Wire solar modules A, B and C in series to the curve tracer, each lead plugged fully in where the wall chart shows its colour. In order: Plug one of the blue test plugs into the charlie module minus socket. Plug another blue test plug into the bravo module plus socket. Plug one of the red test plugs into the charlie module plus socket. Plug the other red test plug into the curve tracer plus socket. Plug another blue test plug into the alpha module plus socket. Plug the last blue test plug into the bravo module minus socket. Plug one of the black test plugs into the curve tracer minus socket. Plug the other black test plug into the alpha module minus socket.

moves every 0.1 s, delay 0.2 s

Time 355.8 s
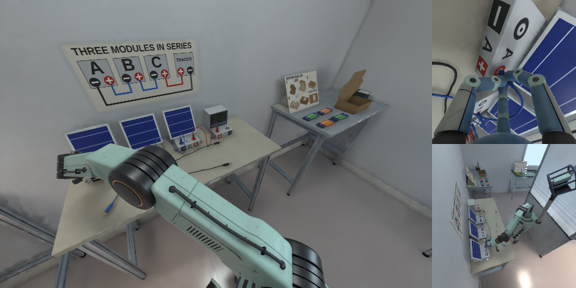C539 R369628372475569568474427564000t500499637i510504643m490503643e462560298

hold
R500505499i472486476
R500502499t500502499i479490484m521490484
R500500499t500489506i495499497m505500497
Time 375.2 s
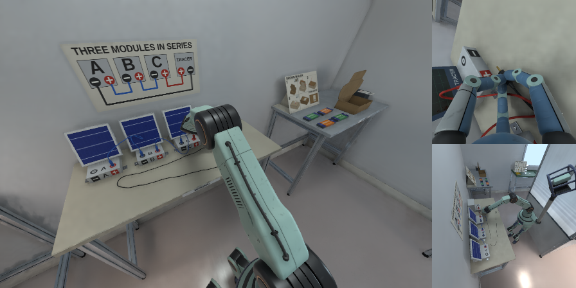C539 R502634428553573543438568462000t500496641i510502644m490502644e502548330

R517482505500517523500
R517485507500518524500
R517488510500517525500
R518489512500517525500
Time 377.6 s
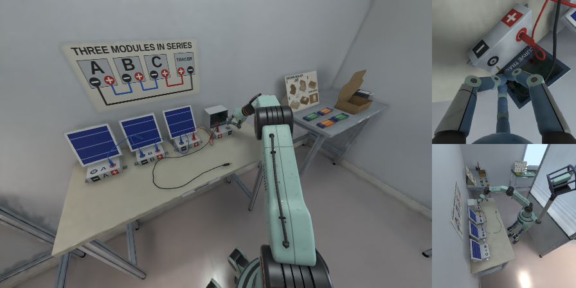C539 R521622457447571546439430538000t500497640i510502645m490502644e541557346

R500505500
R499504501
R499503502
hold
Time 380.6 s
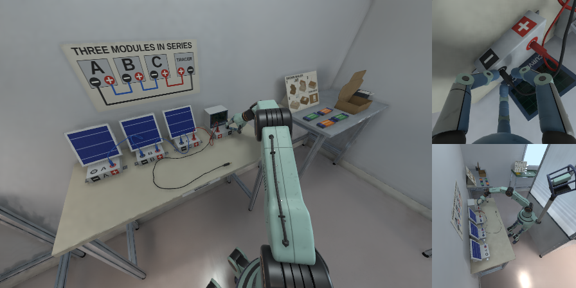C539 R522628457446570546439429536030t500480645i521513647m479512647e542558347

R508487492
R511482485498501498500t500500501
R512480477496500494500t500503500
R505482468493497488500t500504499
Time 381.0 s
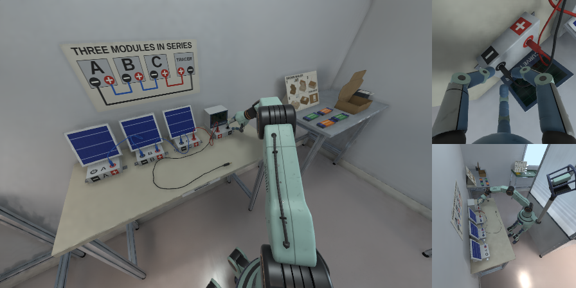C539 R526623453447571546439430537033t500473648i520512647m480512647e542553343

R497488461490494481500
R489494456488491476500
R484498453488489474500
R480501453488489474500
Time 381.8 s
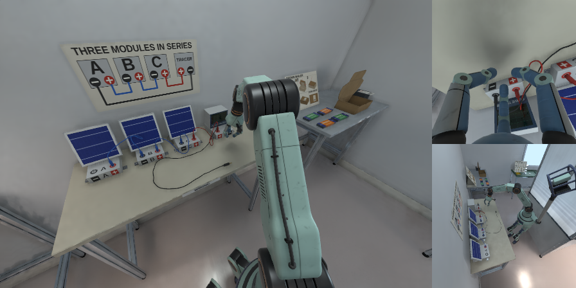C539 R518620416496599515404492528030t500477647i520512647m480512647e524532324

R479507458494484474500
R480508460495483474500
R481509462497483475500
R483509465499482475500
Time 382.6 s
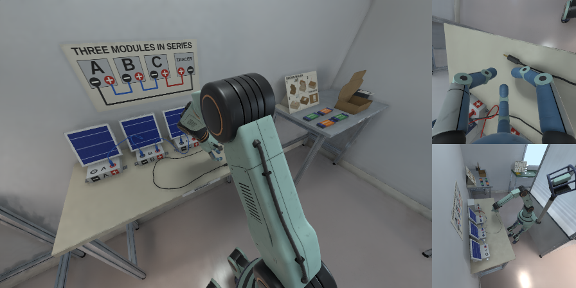C539 R505626384558579522423561482030t500477647i520512647m480512647e506527309

R502512492499495492500
R502508497499498496500
hold
hold
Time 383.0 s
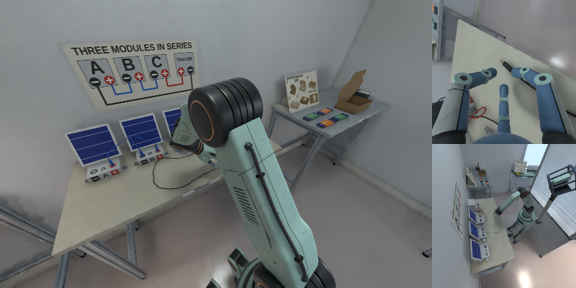C539 R505630380565570528435571474030t500477647i520512647m480512647e502529309

hold
R504505501
R508510503
R510513504500499500500
R511513505
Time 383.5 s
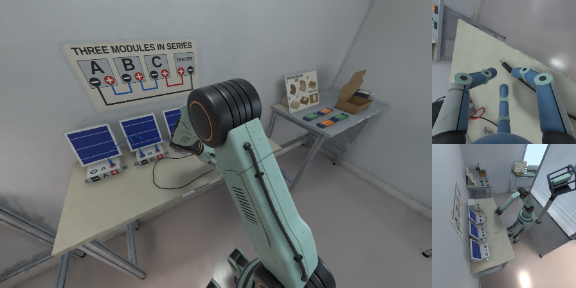C539 R506632380565571527435571474030t500477647i520512647m480512647e502530310

R511512504
R509511503
R507508503
R505505502i499499500m501500500
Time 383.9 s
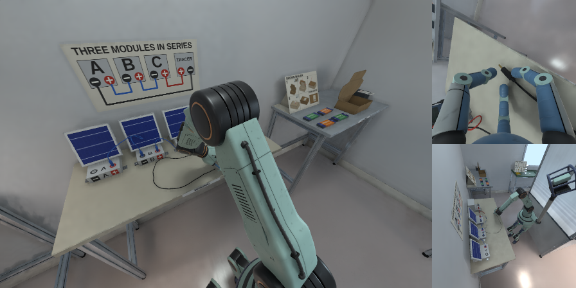C539 R511637382565571528435571473030t500477647i520512647m480512647e502532313

R502504501t500505498i493496497m507496497
R501504501t500505500i496498500m504498500
R500503500t500509497i490494495m511494495
R500503500t500516493i481489489m520489489
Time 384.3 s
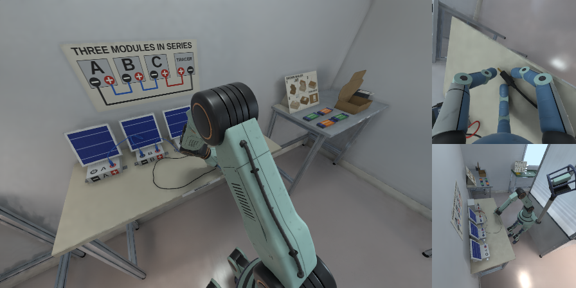C539 R512640383565571528435571473024t500479646i517510645m483510645e502533314

Rt500523486i472484479m528484479
R500501500t500522486i471485477m529485477
R500501500t500513492i474489481m525489481
hold
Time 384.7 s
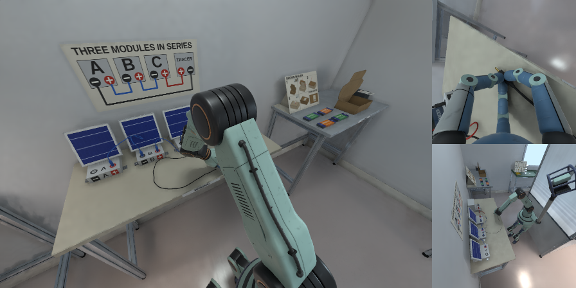C539 R512641383565571528435571473002t500494640i511502642m490502642e502533315

Rt500513491i472488477m528487477
hold
Ri471488477
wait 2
R499494500501500501500m528487476
R496486499503499502500
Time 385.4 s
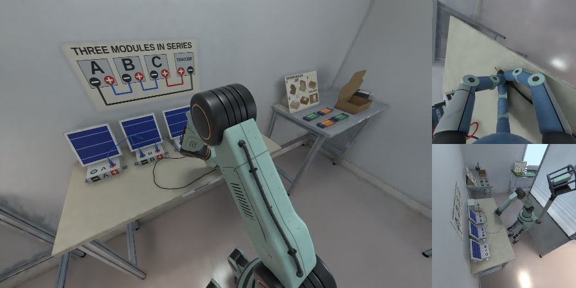C539 R512641383565571528435571473001t500495639i511502643m490502643e502533315

R487478497505499505500
R476474495507499508500
R461475492510500513500
R450480489511501516500
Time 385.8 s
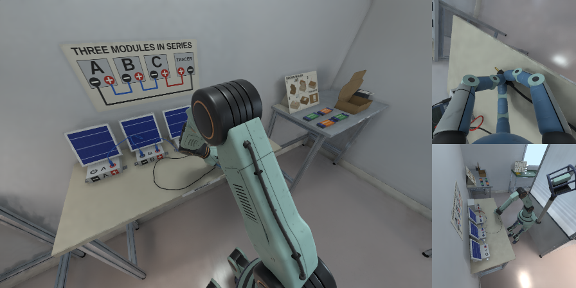C539 R508634382561572533431569476001t500495639i511502643m490502643e504527308

R445484487509501517500
R443488486508501518500
R444490484506501518500
R442491483505501518500
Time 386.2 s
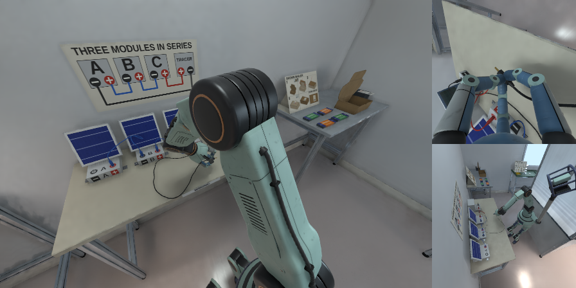C539 R486625378543579544417553486001t500495639i511502643m490502643e504522299

R443492483504501518500
R442493483503501518500
R443494482502502518500
R443495483501503518500
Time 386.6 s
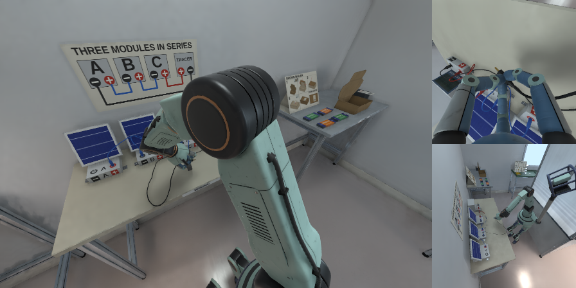C539 R460622370522584550405530491001t500495639i511502643m490502643e503521294

R443495483500503518500
R442495482499504518500
R442495482498505519500
R443496484498505519500
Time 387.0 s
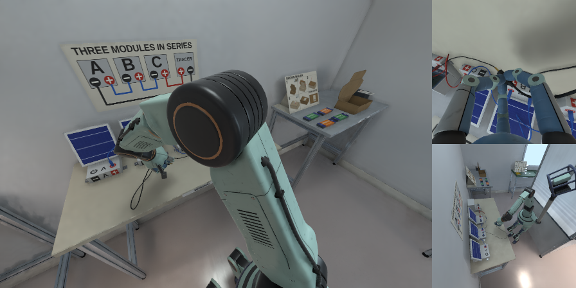C539 R434619363502586551400505496001t500495639i511502643m490502643e498523292

R443496485497506519500
R441496486496507520500
R441496488495508520500
R442497491495509520500
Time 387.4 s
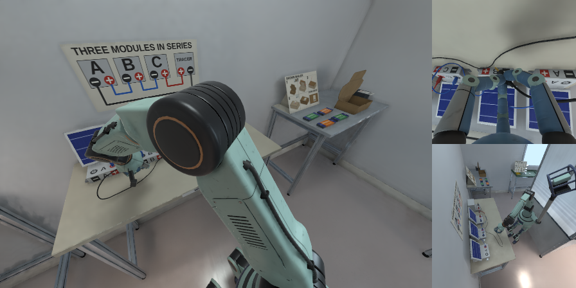C539 R408617355482586548403477506001t500495639i511502643m490502643e490528292

R441498495494510521500
R440499500493511522500
R440501508492513523500
R443504515492514523500
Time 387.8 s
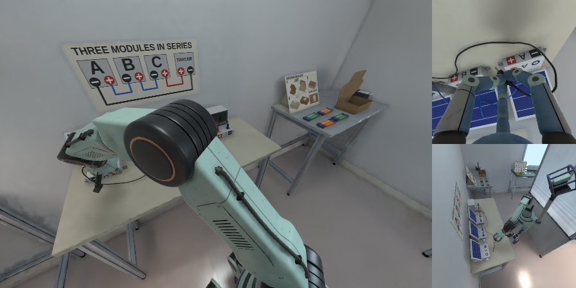C539 R382615352464582545416451523001t500495639i511502643m490502643e479536294

R452508521493512520500
R463511523495509516500
R477512520498506509500
R487511514501502504500
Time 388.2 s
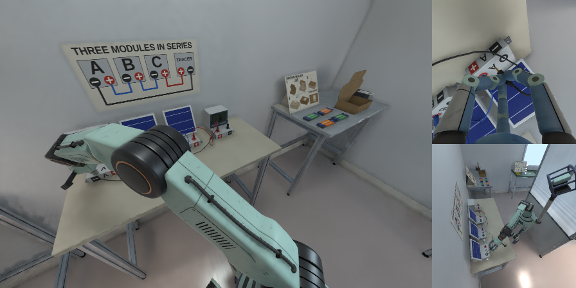C539 R359617358449574544440433543001t500495639i511502643m490502643e468551298

R494507507501500502500
hold
R500501501
hold
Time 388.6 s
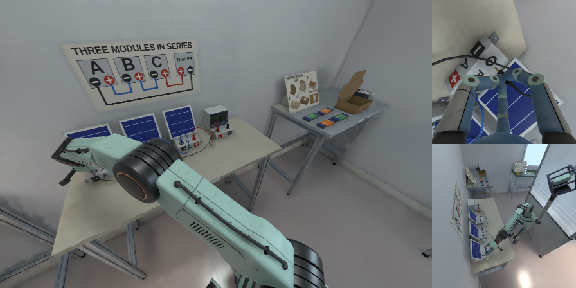C539 R354620363446571545446430546001t500495639i511502643m490502643e465557300

hold
hold
R501505500500502503500
R501509498500504505500
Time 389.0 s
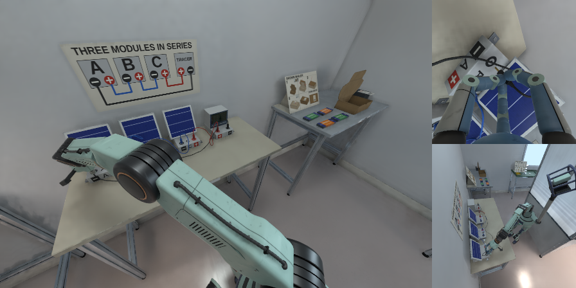C539 R354620363446571545446430546001t500495639i511502643m490502643e465557300

R500509498500504504500
R500508499499503503500
R500506500
R500504502
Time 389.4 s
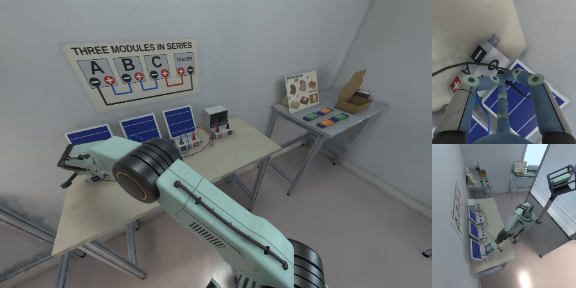C539 R354624362444568548453427549001t500495639i511502643m490502643e465556300

hold
R500502501
R500502500
hold
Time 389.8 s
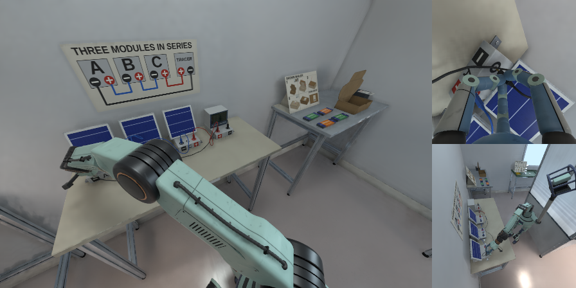C539 R354625363444568548453427549001t500495639i511502643m490502643e465557300

R500502500
hold
hold
R500504500500500499500
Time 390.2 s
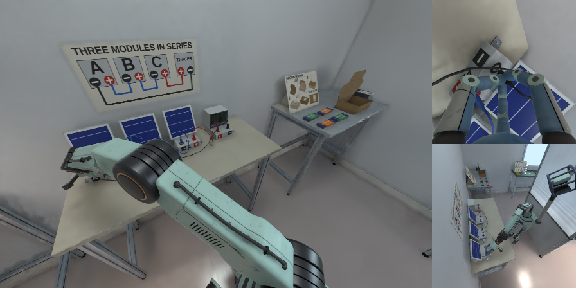C539 R354626363444568548453427549001t500495639i510502643m490502643e465557300

R500507500500500498500
R500509500
R501511500
R501511499
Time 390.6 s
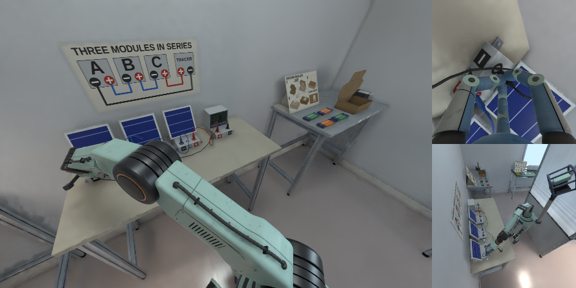C539 R354627363445568548452427549001t500496639i510502643m490502643e464558300

R500512499
R500513499i471487476
R501513500
R501512500t500510493
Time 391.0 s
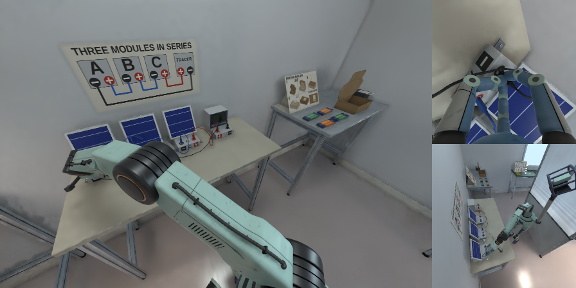C539 R353629362444568548453427549000t500498638i511503643m490504643e464559300

hold
Rt500509494
hold
hold
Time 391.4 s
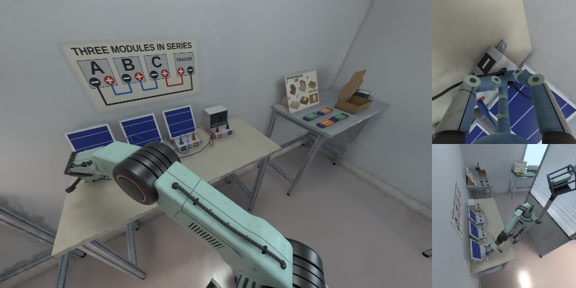C539 R354630362444568548453427549000t500499637i511503643m490504643e464559300

R501504500
R501501500t500503498i478490483m522489483
R501500500t500488505i495500496m504499496
R501499500t500474509i512510503m487509503
R502498499t500473508i516513503m483512504
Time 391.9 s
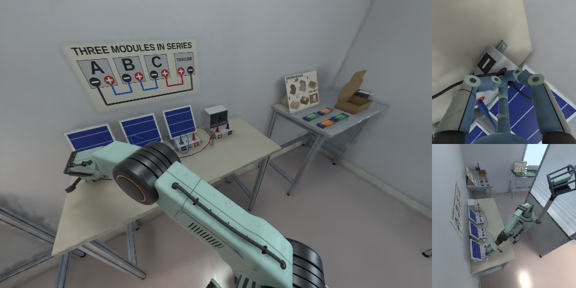C539 R354630362445568548452427549000t500498638i511503643m490504643e464559300

R501496499t500480505i518514504m482513505
R502498498t500483504i510507502m491506502
R503497497t500484503i503502500m497502500
R506493495t500485504i499499500
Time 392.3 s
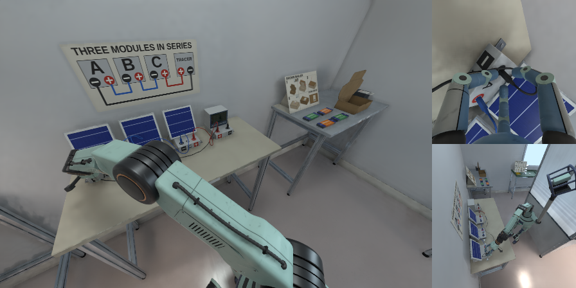C539 R354628362445568548452427549039t500478644i526515646m474515647e464557300

R508489492t500487503m501500500
R510484490t500491502
R513478488t500503499
R518472484t500507499
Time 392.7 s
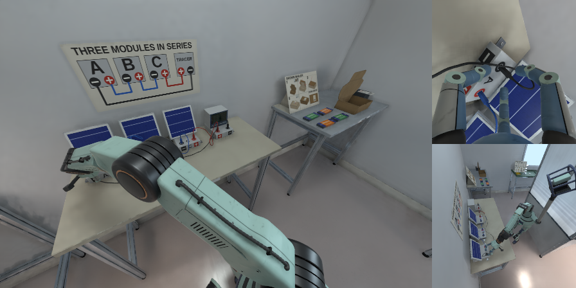C539 R357624360445569548452427549050t500462648i527515647m473516647e468551298

R522466481t500508499
R523463480
R522465481
R517474486
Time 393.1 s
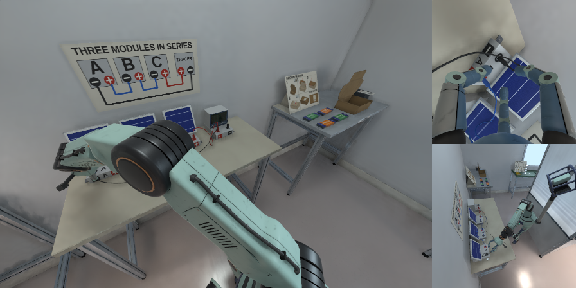C539 R365611352445568548452427549046t500468647i526515647m474516647e478537293

R511483491
R504493496
hold
hold
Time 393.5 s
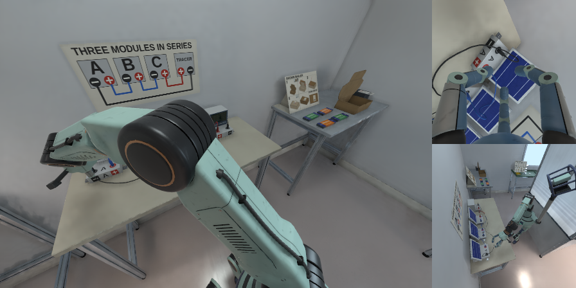C539 R372600347445568548452427549045t500470647i526515647m474516647e484531290

hold
hold
hold
hold
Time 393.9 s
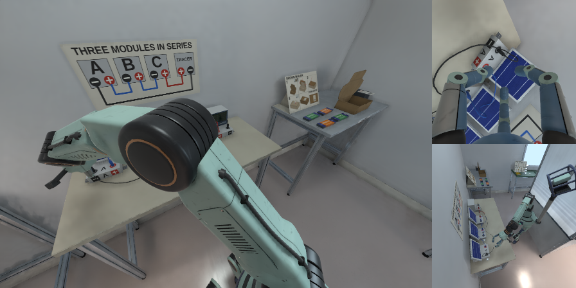C539 R372600347445569548452427549045t500470647i526515647m474516647e484531290

hold
hold
hold
hold
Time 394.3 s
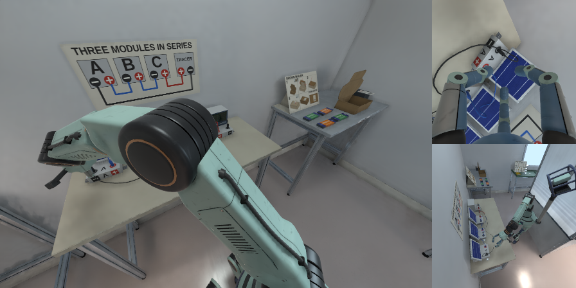C539 R372600347445569548452427549045t500470647i526515647m474516647e484531290

hold
